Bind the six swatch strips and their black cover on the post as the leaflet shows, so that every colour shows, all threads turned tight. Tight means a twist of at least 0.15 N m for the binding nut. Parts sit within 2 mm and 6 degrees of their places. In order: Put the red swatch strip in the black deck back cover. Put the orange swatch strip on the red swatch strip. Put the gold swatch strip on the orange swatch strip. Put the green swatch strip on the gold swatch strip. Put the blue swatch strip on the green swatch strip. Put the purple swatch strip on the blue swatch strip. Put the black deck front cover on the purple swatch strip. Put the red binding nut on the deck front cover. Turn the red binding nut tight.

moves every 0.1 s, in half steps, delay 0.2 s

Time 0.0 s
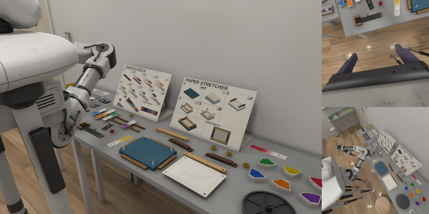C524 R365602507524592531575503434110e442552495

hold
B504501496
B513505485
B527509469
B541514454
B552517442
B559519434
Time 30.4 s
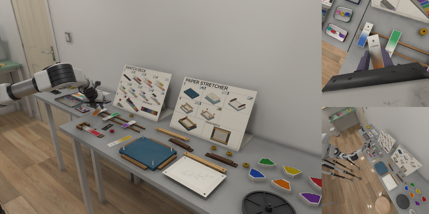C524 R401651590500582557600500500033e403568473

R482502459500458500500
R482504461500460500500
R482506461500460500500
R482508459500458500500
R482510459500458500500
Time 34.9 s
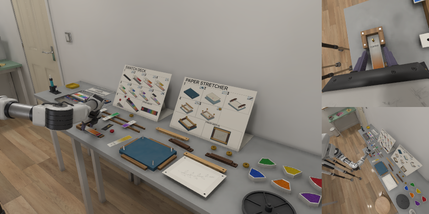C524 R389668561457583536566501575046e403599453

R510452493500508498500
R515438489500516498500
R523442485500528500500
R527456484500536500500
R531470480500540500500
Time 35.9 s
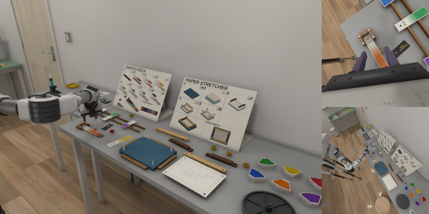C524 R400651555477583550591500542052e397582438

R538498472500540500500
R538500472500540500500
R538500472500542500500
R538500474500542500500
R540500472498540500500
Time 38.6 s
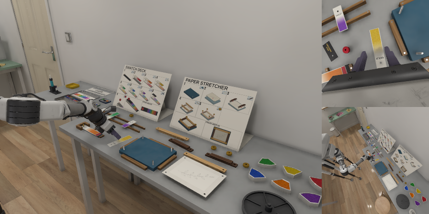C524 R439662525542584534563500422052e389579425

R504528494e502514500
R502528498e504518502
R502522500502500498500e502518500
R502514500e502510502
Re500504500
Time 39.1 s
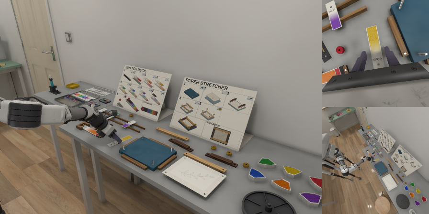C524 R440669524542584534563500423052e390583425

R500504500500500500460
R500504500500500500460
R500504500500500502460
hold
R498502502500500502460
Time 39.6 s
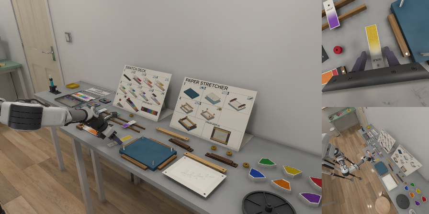C524 R440669523543584534563499422043e390583425

R496504504500500500490
R498502502500500500490
R500502500500500502490
hold
hold
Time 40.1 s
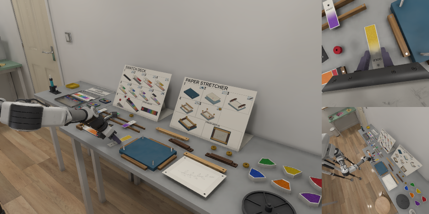C524 R440669524542584534563500422033e390583425

R500502500500500500500
hold
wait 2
R500490500
R498474502
R494448504500504500500
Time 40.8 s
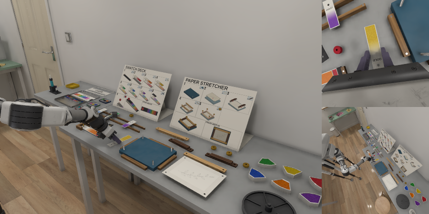C524 R440669524542584534563500422033e390583426

R489432509500510500500
R479432517500522500500
R469444524500534500500
R462460530500540500500
R460472530498542500500e531488554
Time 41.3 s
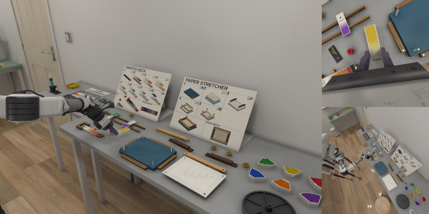C524 R435653528548584527548500412033e390576427

R456482533498542500500e536492566
R456488535498542500500e538500574
R452496535500542500500e537506580
R452498535500542500500
R452500535498542500500
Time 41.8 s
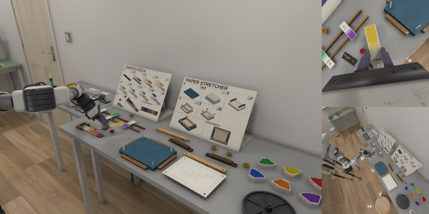C524 R423650536554584508514500401033e399575444

R454500535498540500500
R452502535500540500500
R452502535500542500500
R452502535498542500500
R452504535498542500500e506500596
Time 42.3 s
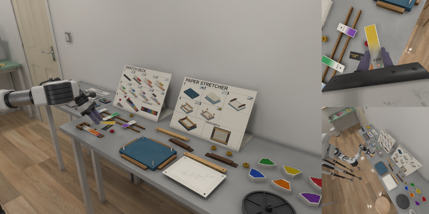C524 R412650544553584490481500402033e405579466

R450508535500540500500e496476598
R452510533500540500500e488466599
R452514533500542500500e486478593
R454522533500542500500e483484587
R454534533500534500500e485506579
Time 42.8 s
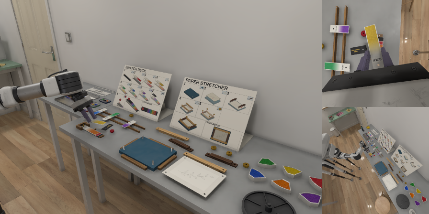C524 R399652554545584470444500417033e404575490

R456542533500526500500e488526567
R465542524500516502500
R481532515
R490518507
hold
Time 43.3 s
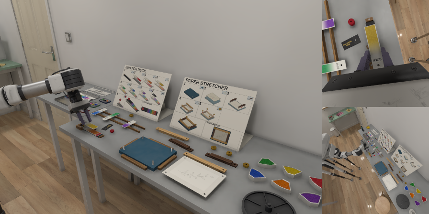C524 R391661560539584463431500427033e401580505

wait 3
R500502502
R500504502500500498500
R498506502
R498506502
R500506502
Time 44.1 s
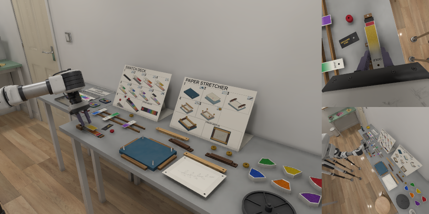C524 R390662561540584463432500427033e401581506

R500508500
R500510500
R500512500
R500512500
R500510500
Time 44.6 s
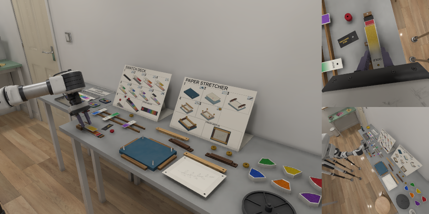C524 R390665561540584463432500427033e401582507

hold
hold
hold
R500502500
R500504500
R500506500
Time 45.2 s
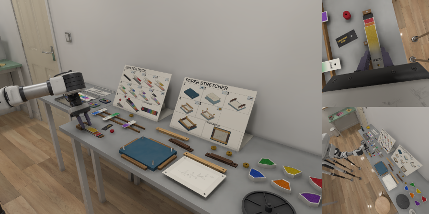C524 R390666561540584463432500427033e401583507

R500506500500500500513
hold
R500502500
hold
hold
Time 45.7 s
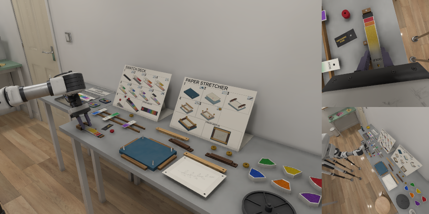C524 R390667561540584463432500427046e401583507

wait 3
R500488500500500500506
R502474502500498500500
R506456508500490500500
R513448513500482500500
R515454517500472500500
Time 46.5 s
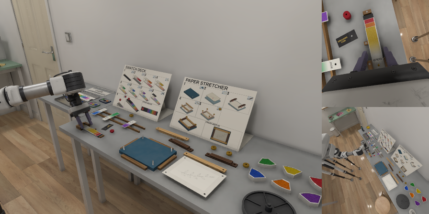C524 R390664561541584463432500426046e401580507

R517468519500464500500
R517478521500460498500
R519482523500460498500
R520484525500458500500
R522488527500458500500
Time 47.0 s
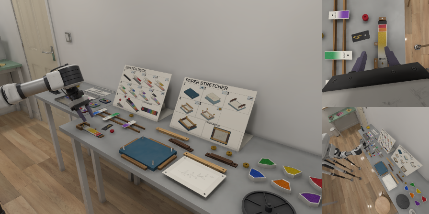C524 R394655566550583476456501410052e401573504

R522492527500460500500
R522494527500460498500
R522496527500460498500
R522498529500460500500
R520498529502460500500
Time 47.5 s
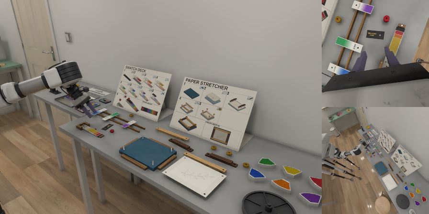C524 R400652573556583494490500401052e401569499

R522498529502458500500
R520500527502458498500
R522502527500460498500
R520502527500460500500
R522502529502460500500
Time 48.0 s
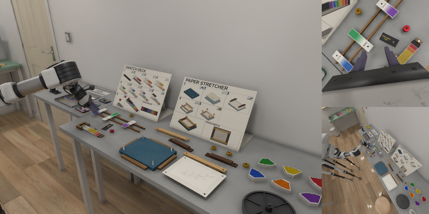C524 R406652580555582516529500404052e402568493

R520504529502458500500
R518506527502458500500
R518506527502460500500
R522508527502460500500e503504480
R526514533502464500500e502506494
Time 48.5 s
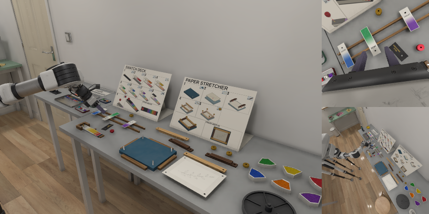C524 R410653587547582533558500419052e403570486

R528522536502470498500
R524524533
R517524521500494500500
R509512510
hold
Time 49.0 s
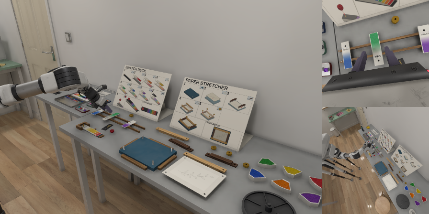C524 R416657595538581544575500434052e404573488

hold
R500500500
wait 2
R500504500
R500510500
R500518500
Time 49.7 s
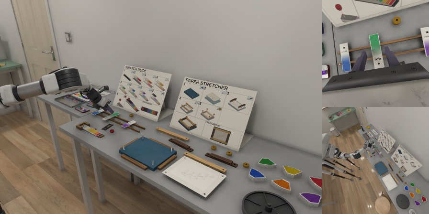C524 R417659595538582544576500435052e404574488

R500524500
R500528500498502500500
R500528500
R500522500
R500514500
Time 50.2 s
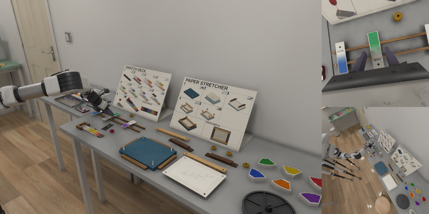C524 R417664595538582543575499434052e405578489

R500506500
hold
hold
R500500500500500500460
R500500500500500500460
R500500500500500500460
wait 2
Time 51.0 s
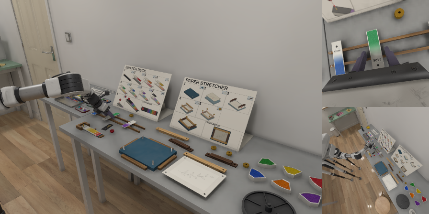C524 R417666595538582543575499434052e405579490

R500500500500500500460
hold
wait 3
R500490500
R498476498
R493454490500506500500e495466490
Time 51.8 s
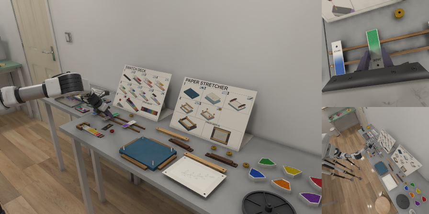C524 R417666595538582543575499434033e405579490

R487444483500514500500e493456488
R485450479500524500500e492462498
R483466477500534500500e494478506
R482480475500538500500e495486514
R482484475500540500500e493488522
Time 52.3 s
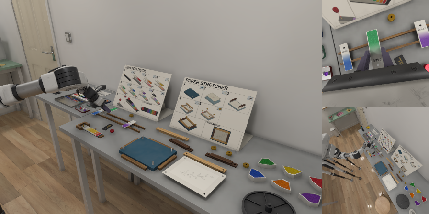C524 R414655591544582537564500423033e404571488

R480488475498540500500
R478492473498540500500
R478496471498540500500
R480496471500540500500
R480498471500540500500
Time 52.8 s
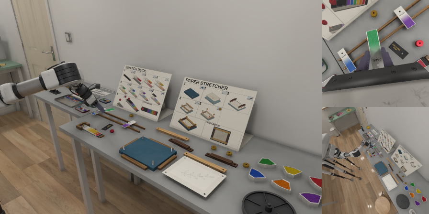C524 R409652584554582519534500406033e402569494

R478498471500540500500
R478500471498540500500
R476502471498540500500
R478504471498540500500
R478504471500540500500
